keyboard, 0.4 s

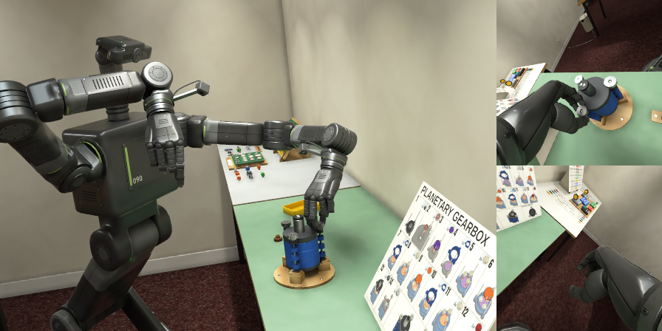R -181 275 1062, 0 100 0, 21 0 -98, 21, tips 15 22 124, 15 72 126, 6 44 74, -10 40 66, -22 40 59. L 124 491 1263, 0 100 0, 63 0 78, 18, tips 18 -30 125, 24 -65 126, 5 -62 126, -10 -42 57, -21 -41 52. Base. Camera 628, -3 24 97, 99 12 0

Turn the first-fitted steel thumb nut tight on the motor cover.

R> a1 x1 L> a1 e2 x15 thumb 0 -1 -1 ring 0 -1 -1
